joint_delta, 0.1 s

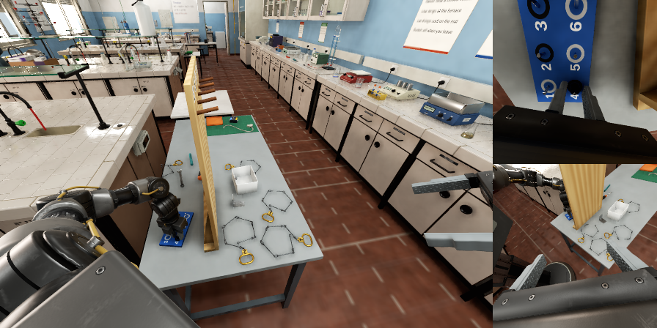R joints 89 44 -58 114 -65 30 -99, 467 -104 527, -8 80 -59, 99 10 1, 110. L joints 13 64 -34 86 -69 -23 -72, 352 552 31, 0 0 -100, 28 -96 0, 28. Torso joints 832. Base. Camera 123 47 791, 67 42 -61, 54 -84 0

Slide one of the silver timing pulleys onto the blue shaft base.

L500504502507497501506500 B500500500
